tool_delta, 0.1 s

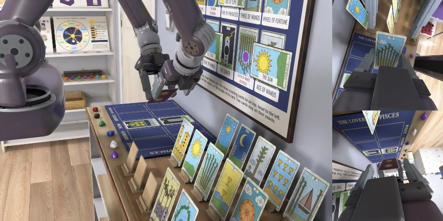R 20 278 933, -26 75 61, -92 1 -40, 87. L -9 305 999, 24 80 -55, -91 -1 -42, 70. Base. Camera 481, 1 34 94, 100 -2 0

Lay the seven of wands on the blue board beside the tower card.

R527515462504510482500 L472484478507494487499 B500500500
